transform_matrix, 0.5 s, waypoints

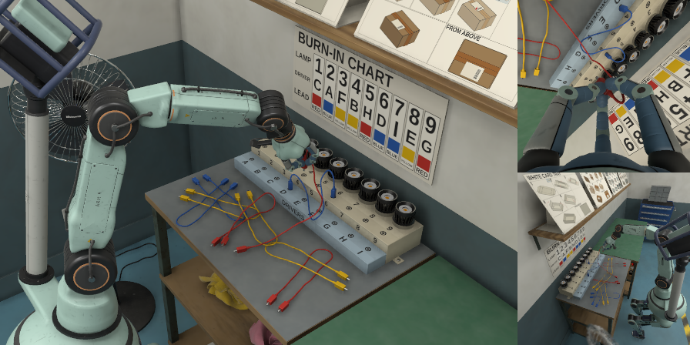R 530 -102 276, 54 14 -83, 81 19 56, 4, tips 0 -5 144, 12 4 146, -12 4 146. Base. Camera -354 -1086 1161, 49 65 -57, 80 -60 0
matrix: -0.232 0.808 0.541 0.530 0.973 0.188 0.136 -0.102 0.008 0.558 -0.830 0.276; gripper: 0.004; thumb: 0.000 -0.005 0.144; index: 0.012 0.004 0.146; middle: -0.012 0.004 0.146
base: 0.000 0.000 0.000

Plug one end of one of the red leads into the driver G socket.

matrix: -0.231 0.774 0.590 0.604 0.973 0.182 0.142 -0.132 0.003 0.607 -0.795 0.141; gripper: 0.006; thumb: 0.000 0.007 0.137; index: -0.012 -0.006 0.130; middle: 0.011 -0.006 0.130
